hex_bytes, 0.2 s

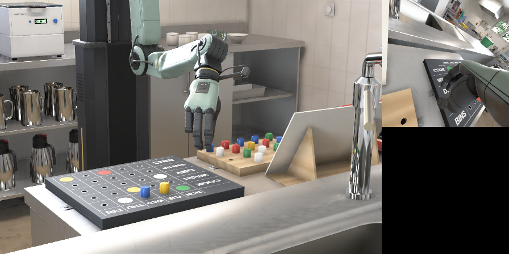R 46 442 1617, 0 100 -1, -27 -1 -96, 30, tips 20 31 149, 31 81 150, 8 81 150, -13 49 80. Camera 511, 0 24 97, 100 -1 0

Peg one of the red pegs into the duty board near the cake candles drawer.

8A85CB7FC800800800BB5800800800800800800800800800800800800
